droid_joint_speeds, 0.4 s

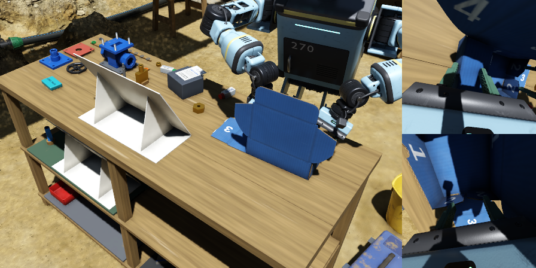R joints 125 17 -108 82 102 -77 -24, 548 -71 82, 0 0 -100, 100 -7 0, 64. L joints 134 37 -121 101 93 -44 58, 573 141 88, 31 -30 -90, -13 -95 27, 50. Torso joints 422. Base. Camera 1609 232 924, -69 -34 -63, -45 89 1

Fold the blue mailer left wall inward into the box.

[0.02, 0.00, 0.01, 0.00, 0.00, -0.01, 0.00, 0.40, 0.00, -0.12, -0.12, 0.15, -0.67, -0.08, 0.55, 0.70, -0.006, 0.000, 0.000, 0.000]
